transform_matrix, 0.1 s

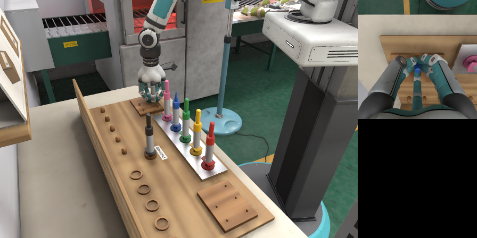R 582 -74 43, 0 0 -100, 51 86 0, 12, tips 0 -12 147, 14 -5 146, 8 12 147, -9 12 147, -13 -4 147. Base. Camera 554 879 588, -7 -82 -56, -100 8 1
matrix: -0.859 0.512 -0.004 0.582 0.512 0.859 -0.002 -0.074 0.002 -0.003 -1.000 0.043; gripper: 0.012; thumb: 0.000 -0.012 0.147; index: 0.014 -0.005 0.146; middle: 0.008 0.012 0.147; ring: -0.009 0.012 0.147; little: -0.013 -0.004 0.147
base: 0.000 0.000 0.000

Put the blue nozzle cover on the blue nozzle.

matrix: -0.859 0.512 -0.003 0.582 0.512 0.859 -0.002 -0.074 0.002 -0.003 -1.000 0.043; gripper: 0.000; thumb: 0.000 -0.013 0.146; index: 0.010 -0.003 0.146; middle: 0.007 0.010 0.146; ring: -0.007 0.010 0.147; little: -0.008 -0.002 0.147
